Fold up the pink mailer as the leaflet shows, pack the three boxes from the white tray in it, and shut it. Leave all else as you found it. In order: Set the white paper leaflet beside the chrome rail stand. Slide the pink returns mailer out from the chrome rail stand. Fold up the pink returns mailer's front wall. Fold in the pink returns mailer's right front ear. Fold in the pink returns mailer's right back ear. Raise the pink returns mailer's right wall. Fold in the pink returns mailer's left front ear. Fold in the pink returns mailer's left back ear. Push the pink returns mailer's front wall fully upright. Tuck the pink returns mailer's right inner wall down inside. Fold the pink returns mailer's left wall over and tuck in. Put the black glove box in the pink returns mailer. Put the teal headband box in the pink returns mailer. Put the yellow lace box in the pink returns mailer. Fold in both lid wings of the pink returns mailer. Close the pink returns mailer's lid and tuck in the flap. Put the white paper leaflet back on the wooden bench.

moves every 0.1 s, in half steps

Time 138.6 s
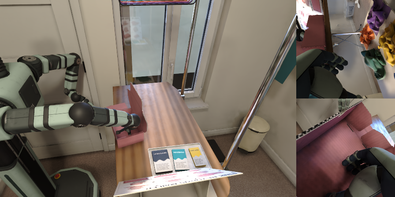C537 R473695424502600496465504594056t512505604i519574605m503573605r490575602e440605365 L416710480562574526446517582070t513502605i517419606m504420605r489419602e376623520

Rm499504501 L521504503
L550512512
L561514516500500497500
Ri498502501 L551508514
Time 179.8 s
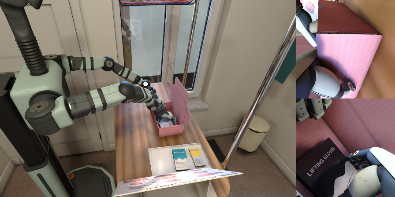C537 R530693446500600500597500525081t513486602i517590604m503589606r489589602e476600395 L527694478557582507471512595004t507470604i518454603m504452604r490450601e437617494

R499426496500500500500t500501500m500501499r500503499 Lt505481493r500503499
R498426489i500501499m500502498 Lt504482494
R500424457m500503499r500503499
R498428428t500502501i501499500m500497500r500497500
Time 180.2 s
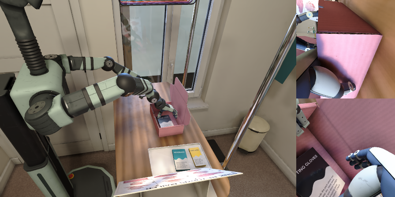C537 R531680445500600500597500525081t513487602i517590604m503590604r489591602e477587389 L527694478557582507471512595004t507470604i518454603m504452604r489450602e437617494

R499450416500502500500t500504502i501497501r500495501
R503476421500504500500t500504502i500498502m500496501
R505490427501504502500t500504502m500498501
R510494426500504500500t500503501i500499501
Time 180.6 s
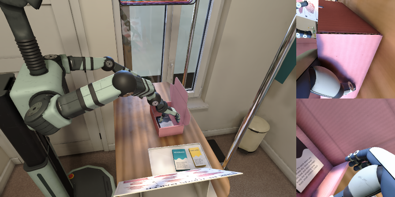C537 R532671426500600500597500523081t512490604i518588604m503587605r489587602e478578374 L527694478557582507471512595004t507470604i518454603m504452604r489450602e437617494

R518500413498506501500i500498501
R527508400498508501500e508508430 Lt504482493
R532514393500508500500e507514425
R532520393500508500500
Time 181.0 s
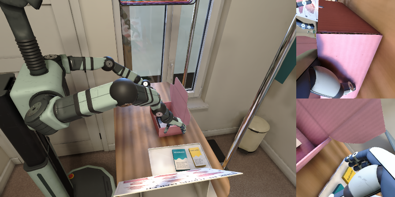C537 R537672409500600500598500519081t513492604i518587605m503586605r489586603e480578359 L527694478557582507471512595004t507470604i518454604m504452604r489450602e437617494

R526524404500510500500
R516532415500512500500
R511540427500514500500
R509542437500514500500
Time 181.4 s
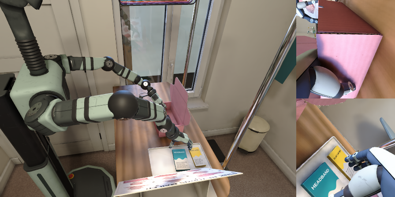C537 R542679387500600500600500510081t513492604i518586605m503586605r489586603e480582349 L527694478557582507471512595004t507470604i518454604m504452604r489450602e437617494

R506526461
R500508487
hold
hold
